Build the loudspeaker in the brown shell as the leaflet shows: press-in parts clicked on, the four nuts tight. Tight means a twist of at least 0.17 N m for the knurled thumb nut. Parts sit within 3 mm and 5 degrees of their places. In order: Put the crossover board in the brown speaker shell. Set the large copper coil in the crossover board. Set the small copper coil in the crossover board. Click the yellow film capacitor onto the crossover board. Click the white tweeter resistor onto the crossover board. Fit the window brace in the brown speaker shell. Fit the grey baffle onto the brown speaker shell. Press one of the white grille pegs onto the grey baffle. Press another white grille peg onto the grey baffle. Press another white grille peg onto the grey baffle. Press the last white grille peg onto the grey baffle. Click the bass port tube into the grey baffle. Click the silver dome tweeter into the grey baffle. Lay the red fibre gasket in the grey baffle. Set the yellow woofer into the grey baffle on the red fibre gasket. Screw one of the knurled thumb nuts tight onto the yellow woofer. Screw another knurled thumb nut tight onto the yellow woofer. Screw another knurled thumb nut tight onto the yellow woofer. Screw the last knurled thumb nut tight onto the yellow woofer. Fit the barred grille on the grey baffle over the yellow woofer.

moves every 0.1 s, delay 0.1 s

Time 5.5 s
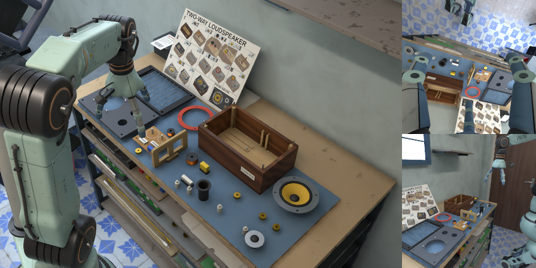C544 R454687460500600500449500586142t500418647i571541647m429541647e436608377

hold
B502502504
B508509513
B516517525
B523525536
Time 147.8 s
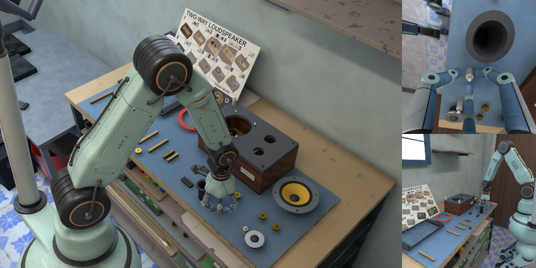C544 R517769447501600500588500547029t500478646i519511646m481511647e483629432

hold
hold
Rt500505500i496498500m504497500
hold
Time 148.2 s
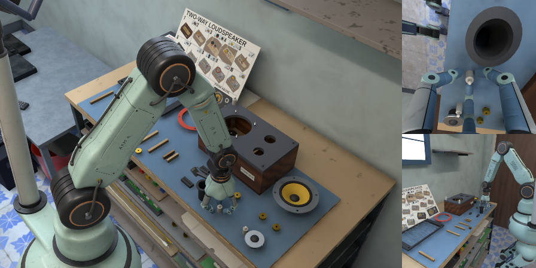C544 R517771447501600500588499547028t500478646i519511646m481511647e484630433

Rt500505500i496498500m505497500
Rt500505500i496498500m505497500
Rt500504500i496498500m505497500
Rt500505500i496498500m505497500
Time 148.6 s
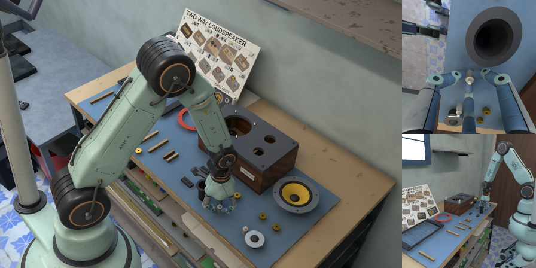C544 R517771447501600500588499547016t500485646i514508647m486508647e484630433

Rt500505500i498499500m503499500
Rt500504498i494496497m507496496
Rt500512493i483490489m518490488
Rt500519487i473484480m527484479
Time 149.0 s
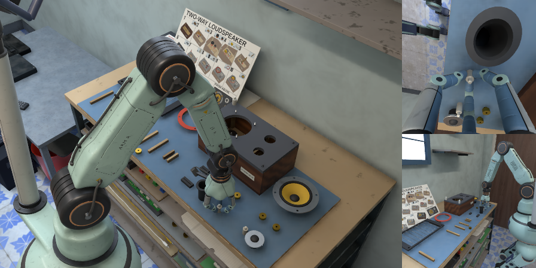C544 R517771447501600500588499547011t500487647i513507647m489507647e483630433

Rt500521486i472484478m528484478
Ri472485479m527484479
Rt500520488
Ri473485480
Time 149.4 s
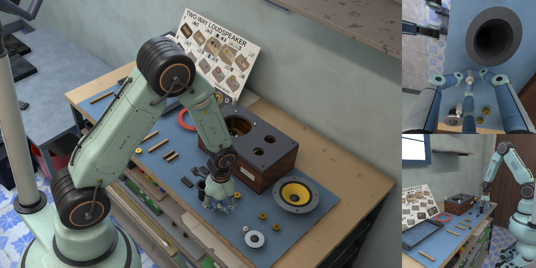C544 R517771447501600500588499547009t500489645i512507646m489506646e484630433

hold
R500498500
R500486500
R500471500
R500458500
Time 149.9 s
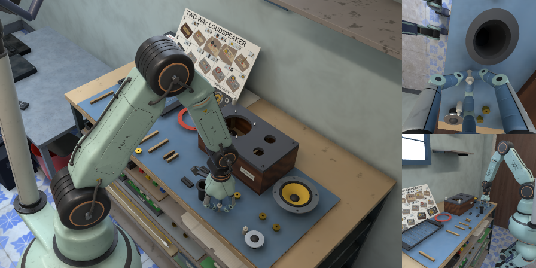C544 R517770447501600500588500547009t500489645i512507646m489506646e482628432

R501450501
R505448504
R510451507
R520462514
